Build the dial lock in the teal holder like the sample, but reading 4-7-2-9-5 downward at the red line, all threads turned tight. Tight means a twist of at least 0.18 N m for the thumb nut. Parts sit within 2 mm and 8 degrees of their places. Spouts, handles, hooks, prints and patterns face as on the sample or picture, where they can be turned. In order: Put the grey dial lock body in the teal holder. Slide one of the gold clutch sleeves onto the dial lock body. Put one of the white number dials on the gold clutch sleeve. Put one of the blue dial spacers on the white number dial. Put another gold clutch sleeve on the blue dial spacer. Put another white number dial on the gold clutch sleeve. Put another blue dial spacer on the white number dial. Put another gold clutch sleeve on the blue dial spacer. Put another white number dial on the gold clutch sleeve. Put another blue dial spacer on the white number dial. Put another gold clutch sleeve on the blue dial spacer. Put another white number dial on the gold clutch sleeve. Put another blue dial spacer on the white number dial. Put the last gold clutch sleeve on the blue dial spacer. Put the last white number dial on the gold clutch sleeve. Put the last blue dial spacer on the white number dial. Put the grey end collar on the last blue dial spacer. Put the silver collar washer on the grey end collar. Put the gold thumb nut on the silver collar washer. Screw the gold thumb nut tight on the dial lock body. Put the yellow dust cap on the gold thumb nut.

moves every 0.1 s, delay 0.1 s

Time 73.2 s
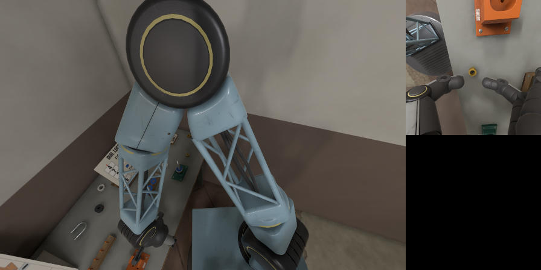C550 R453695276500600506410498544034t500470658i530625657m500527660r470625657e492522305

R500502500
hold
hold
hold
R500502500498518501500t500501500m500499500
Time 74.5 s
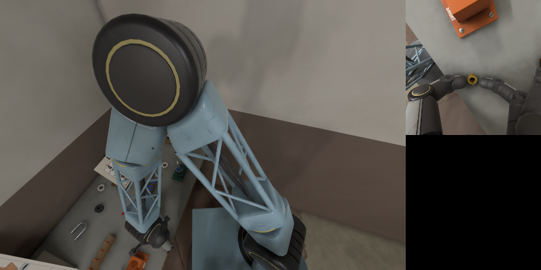C550 R453702276499600502431497573021t500476658i530625657m500520660r470625657e485524300

Rt500501500i500499500m500500501r500500499
Rt500501500i500499500m500498500r500501500
Rt500502501i500503498m500499501r500503498
Rt500505500m500495500
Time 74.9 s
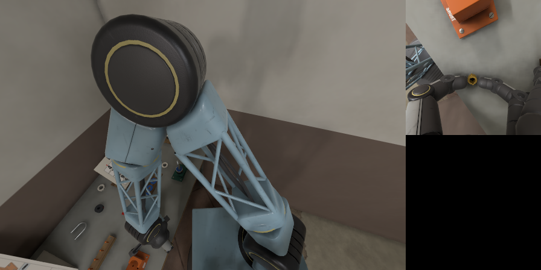C550 R453702276499600502431497572019t500477657i530622658m500518660r470623658e485524300

hold
Rt500505500m500496500
Rt500500499m500498499
Rt500502498i500499501m500495497r500498502
Ri500496504r500495505
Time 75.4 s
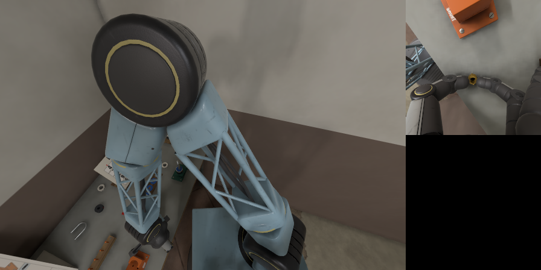C550 R453702276499600503431497572013t500480658i530624658m500516661r470625657e485524300

R500498500t500503498i500494505m500494497r500493506
R500489500500501500500t500504498i500493506r500492506
R501478501500503500500i500493506m500493497r500492506
R501466503499507501500t500505498i500492506m500492497r500492506e539479500
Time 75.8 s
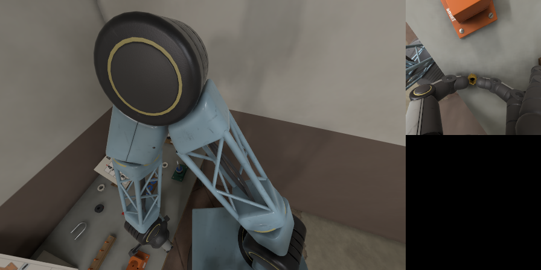C550 R453701276499600503431497573013t500479658i530619662m500515660r470619662e487523300

R502460506499511500500i500493505r500492505e546474490
R502458511500514500500i500494504m500492496r500492505e548473481
R503459518500515500500i500494504r500492505e548475474
R504460524499517500500i500494504r500492505e546477469
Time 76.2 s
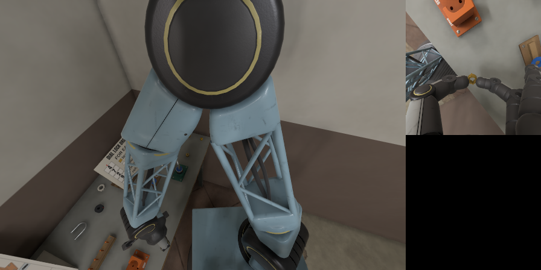C550 R453685279498600503442497582013t500479658i530611668m500515660r470608669e504513296

R506461533499520500500i500495503r500492505e544482470
R508464543500524499500e539486477
R510471552500527499500
R511478557499527499500i500497501
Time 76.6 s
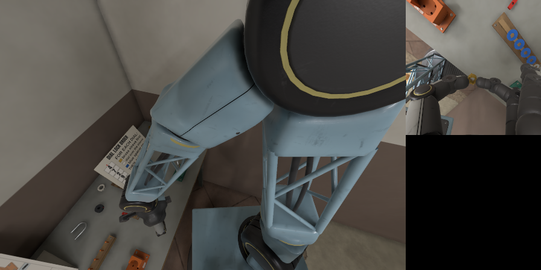C550 R456669292499600502468497595012t500479658i530604672m500515660r470600674e523505284

R511484559500527500500
R511489560500527500500i500497502
R511494560501526499500i500495502
R512498561501525499500
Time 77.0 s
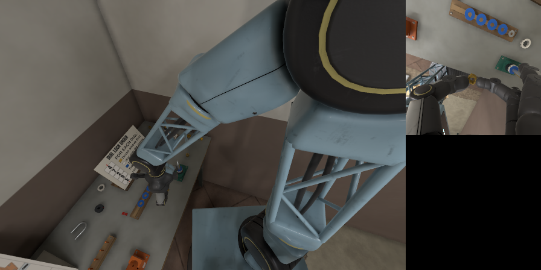C550 R461662316499600501507499600012t500479658i530601673m500515660r470599675e529504284

R512500560501523500500i500498501
R511501557501520500500i500497501
R509503549501516499500
R506506537501511499500
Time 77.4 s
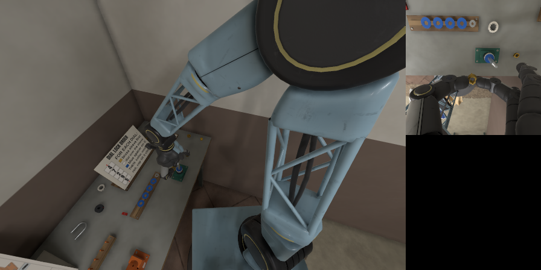C550 R466661340500600501539499592012t500479658i530598675m500515660r470599675e528506293

R504508523501507500500
R503510512501504500500
R501507504501502500500
hold
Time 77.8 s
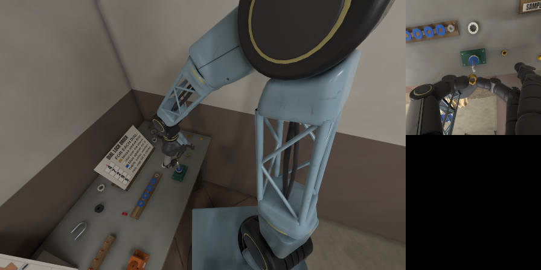C550 R468664351501600501550499587012t500479658i530594676m500515660r470599675e526509301

hold
hold
hold
R498506503499500500500
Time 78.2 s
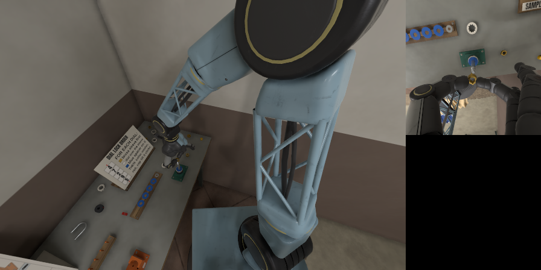C550 R468665351501600502551498586012t500479658i530594676m500515660r470599675e526509301

R497512505498499500500
R498516505
R500516501499500500500
R500516499
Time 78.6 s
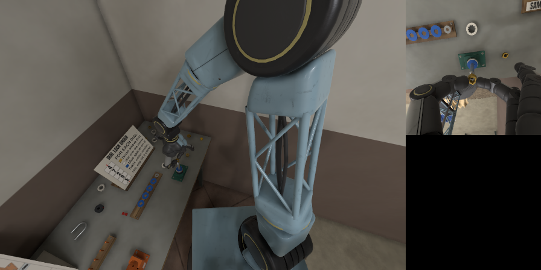C550 R468670353501600499550500587012t500479658i530594676m500515660r470599675e524511306

R500518500
R500520500
R500522500
R500526500
